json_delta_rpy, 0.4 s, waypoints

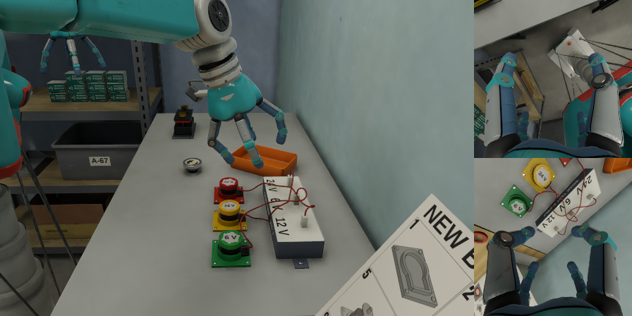R 479 -493 205, 38 -12 -92, 82 -41 39, 75, tips 0 -44 123, 45 0 123, 0 44 123, -45 0 123. L 276 87 254, 0 0 -100, 0 -100 0, 126, tips 0 73 123, 73 0 123, 0 -73 123, -73 0 123. Base. Camera 194 -931 441, 45 78 -44, 87 -49 1

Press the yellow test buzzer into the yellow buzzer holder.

{"right": {"position": {"x": -0.6, "y": 50.0, "z": -50.4}, "rotation": {"roll": 4.2, "pitch": 13.1, "yaw": 1.0}, "grip": 0.47, "thumb": {"thumb_x": 0.0, "thumb_y": 8.1, "thumb_z": 0.0}, "index": {"index_x": -8.0, "index_y": 0.0, "index_z": 0.0}, "middle": {"middle_x": 0.0, "middle_y": -8.0, "middle_z": 0.0}, "ring": {"ring_x": 8.0, "ring_y": 0.0, "ring_z": 0.0}}, "left": {"position": {"x": 0.6, "y": 0.3, "z": -0.1}}, "base": {"forward": -0.1, "left": 0.0, "turn_left": 0.0}}
